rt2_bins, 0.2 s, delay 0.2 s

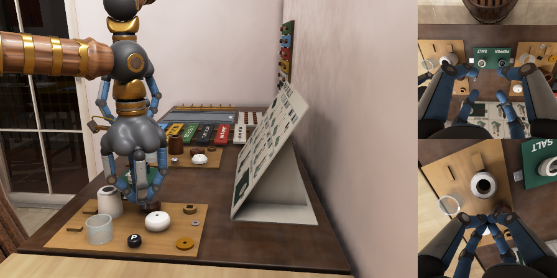R 636 -202 70, 1 0 -100, 89 46 1, 9, tips 0 -13 179, 14 0 178, 0 16 179, -15 0 178. L 564 -18 196, 0 0 -100, -72 70 0, 66, tips 0 43 179, 42 0 178, 0 -43 179, -45 0 178. Base. Camera 862 -802 390, -11 95 -30, 99 11 -1

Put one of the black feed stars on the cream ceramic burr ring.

0 130 149 157 128 128 129 255 128 128 128 128 128 128 128 128 128 128 128 128 125 162 115 128 128 132 169 128 128 128 127 128 128 128 128 128 129 128 128 128 128 128
